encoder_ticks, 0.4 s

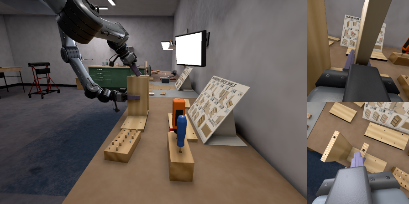R joints 39 15 -73 99 -37 -71 95, 456 78 1138, 56 20 -81, 34 -94 0, 0. L joints -2 8 -51 58 43 29 29, 458 73 1002, 97 -26 0, -26 -97 0, 22. Torso joints 736. Base. Camera 369 -804 1227, 19 94 -28, 98 -20 2
2488,2216,1213,3177,1624,1235,3134,0,2029,2143,1467,2704,2535,2378,2378,22,736,0,0,2048

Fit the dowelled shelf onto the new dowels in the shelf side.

2493,2217,1212,3148,1626,1262,3124,0,2040,2133,1471,2683,2529,2380,2377,1,735,0,0,2048
